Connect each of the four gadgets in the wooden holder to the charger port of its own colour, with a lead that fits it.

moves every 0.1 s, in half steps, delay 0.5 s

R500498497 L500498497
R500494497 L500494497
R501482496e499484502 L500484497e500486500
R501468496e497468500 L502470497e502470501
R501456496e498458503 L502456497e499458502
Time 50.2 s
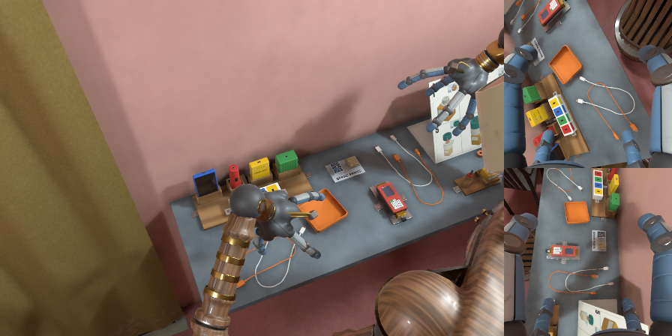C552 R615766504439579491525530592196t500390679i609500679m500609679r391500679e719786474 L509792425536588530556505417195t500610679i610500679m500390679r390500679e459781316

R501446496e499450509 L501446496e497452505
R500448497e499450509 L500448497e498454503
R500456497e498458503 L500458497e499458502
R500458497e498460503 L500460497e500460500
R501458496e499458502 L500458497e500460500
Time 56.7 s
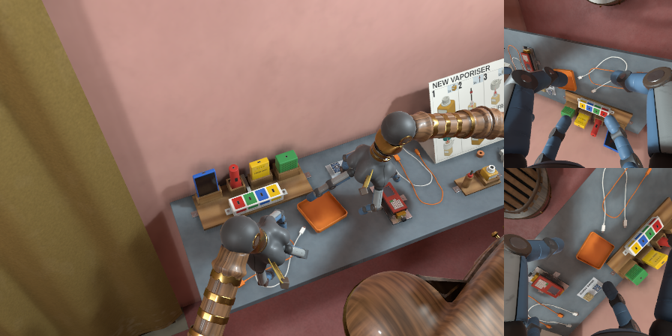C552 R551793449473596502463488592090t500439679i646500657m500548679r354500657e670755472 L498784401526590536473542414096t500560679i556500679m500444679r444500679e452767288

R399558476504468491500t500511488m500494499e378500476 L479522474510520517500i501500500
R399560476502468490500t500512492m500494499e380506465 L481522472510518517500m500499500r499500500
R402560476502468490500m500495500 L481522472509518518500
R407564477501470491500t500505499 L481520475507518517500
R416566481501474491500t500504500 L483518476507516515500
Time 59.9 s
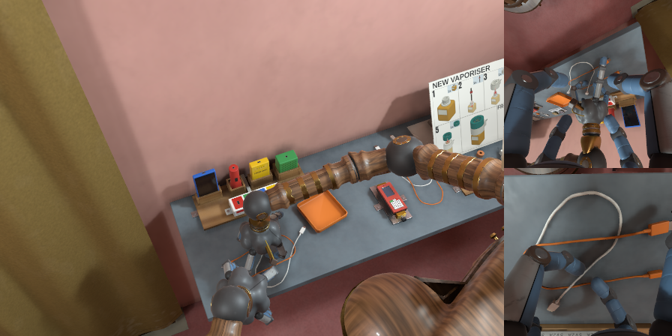C552 R486851434500600500410500543020t500480663i646500658m500520662r354500658e587758453 L480802382509586549420536452090t500555679i555500679m500445679r445500679e464746244

R503510500
R503498500m500500501
hold
hold
hold
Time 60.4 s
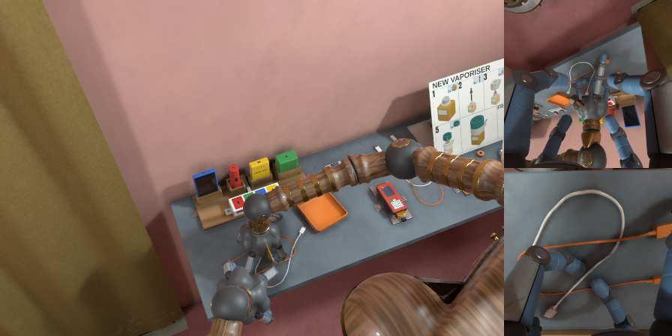C552 R486854434500600500410500543020t500480663i646500658m500520662r354500658e586760452 L480802382509586549420536452090t500555679i555500679m500445679r445500679e464746244

hold
hold
Rt500503500m500497500
Rt500505500m500495500
Rt500505500
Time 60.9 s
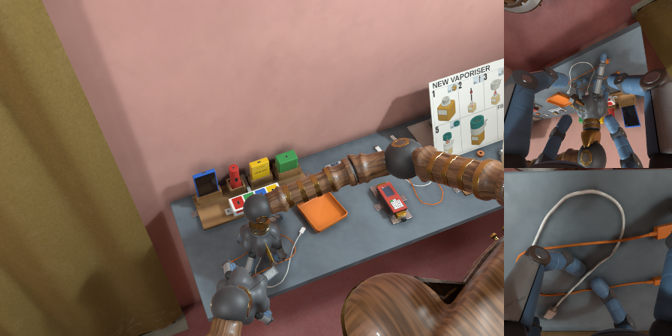C552 R486855434500600500410500543020t500480663i646500658m500519663r354500658e586759452 L480802382509586549420536452090t500555679i555500679m500445679r445500679e464746244

Rt500505500m500495500
Rt500505500m500495500
Rt500505500m500495500
Rt500504500m500495500
Rt500504500m500495500
Rt500504500m500495501
Rt500505500m500494502
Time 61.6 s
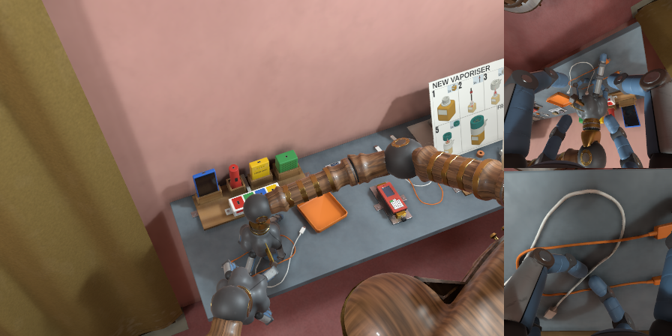C552 R486855434500600500410500543007t500487663i646500658m500514663r354500658e586759452 L480802382509586549420536452090t500555679i555500679m500445679r445500679e464746244

Rt500502498m500497498
R503502500t500505495i496500503m500493494r504500503
R504502498t500508494i493500506m500490492r507500506
Rt500508494i492500506m500489492r508500506
Ri492500506r508500506
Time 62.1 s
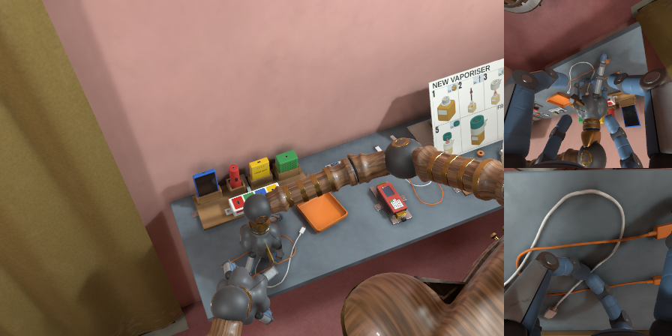C552 R486854434500600500410500543000t500492664i646500658m500509664r354500658e586759453 L480802382509586550420536452090t500555679i555500679m500445679r445500679e464746244

Ri492500506r508500506
Ri492500505r508500505
Ri492500505r508500505
Ri492500505r508500505
Ri492500505r508500505
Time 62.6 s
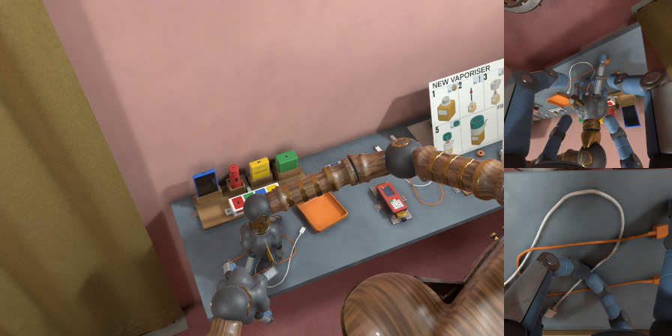C552 R486854434500600500410500543000t500492664i640500663m500508664r360500663e586759453 L480802382509586549420536452090t500555679i555500679m500445679r445500679e464746244

R503496502i492500505r508500505
R510482510i492500505r508500505
R517464517i492500505r508500505
R525446527i492500505r509500505
R533436537i491500504r509500504
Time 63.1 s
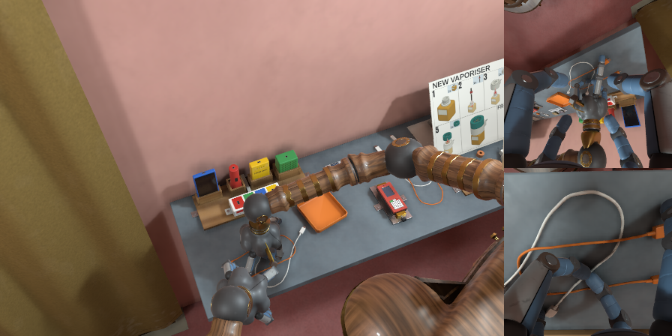C552 R486854434500600500410500543000t500492664i634500667m500508664r367500667e586759453 L480802382509586550420536452090t500555679i555500679m500445679r445500679e464746244

R540436545i491500504r507500504e536470540
R543440550r504500502e539470539
R546446554e541476536
R546450554e545478534
R547450555e546476532
